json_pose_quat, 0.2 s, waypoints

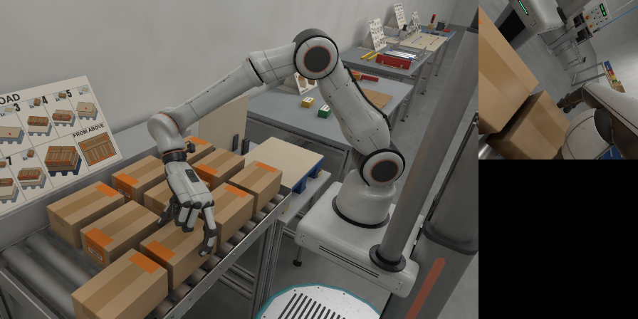R 410 406 152, 1 38 -92, -100 0 -1, 135, tips 21 -12 176, 34 145 178, 9 145 178, -14 57 94, -31 56 85. Base. Camera -65 935 816, 45 -73 -51, -82 -56 9
{"arm": {"position": [0.410, 0.406, 0.152], "rotation": [0.142, -0.693, 0.694, 0.135], "gripper": 0.135, "thumb": [0.021, -0.012, 0.176], "index": [0.034, 0.145, 0.178], "middle": [0.009, 0.145, 0.178], "ring": [-0.014, 0.057, 0.094], "little": [-0.031, 0.056, 0.085]}, "base": [0.000, 0.000, 0.000]}

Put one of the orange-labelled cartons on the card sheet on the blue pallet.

{"arm": {"position": [0.410, 0.406, 0.150], "rotation": [0.143, -0.692, 0.694, 0.135], "thumb": [0.022, -0.011, 0.177], "ring": [-0.014, 0.057, 0.093], "little": [-0.030, 0.056, 0.084]}}
